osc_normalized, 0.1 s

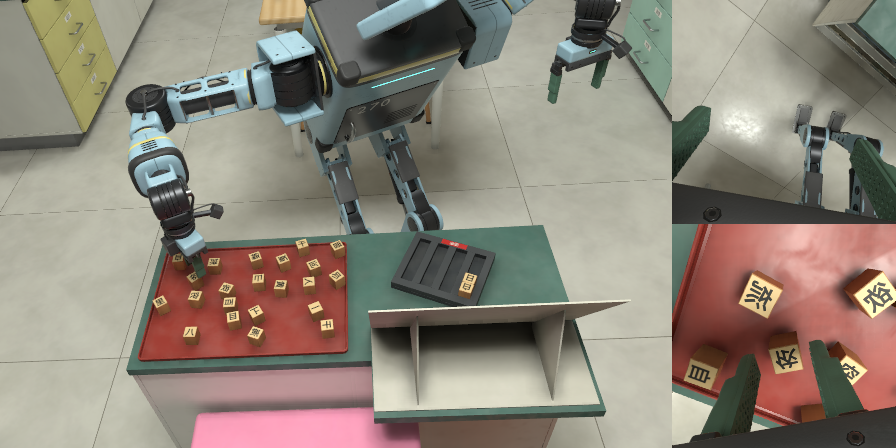R 320 -607 67, -1 1 -100, 96 27 -1, 40. L 413 312 282, 0 0 -100, 0 -100 0, 110. Base. Camera 1286 -592 1056, -67 23 -71, 40 91 -8

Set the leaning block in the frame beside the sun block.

[-0.006, -0.006, -0.004, 0.000, 0.000, 0.000, 0.27, 0.000, 0.000, 0.000, 0.000, 0.000, 0.000, -1.00, 0.000, 0.000, 0.000]
